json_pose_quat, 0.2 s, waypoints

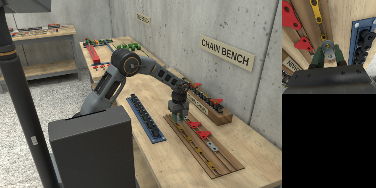R 134 -478 91, 0 0 -100, 5 100 0, 32. Base. Camera -707 47 770, 82 -31 -47, -38 -93 -4
{"arm": {"position": [0.134, -0.478, 0.091], "rotation": [0.002, -0.027, -1.000, 0.000], "gripper": 0.032}, "base": [0.000, 0.000, 0.000]}

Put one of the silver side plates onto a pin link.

{"arm": {"position": [0.229, -0.450, 0.091], "rotation": [0.001, -0.026, -1.000, 0.002], "gripper": 0.022}}
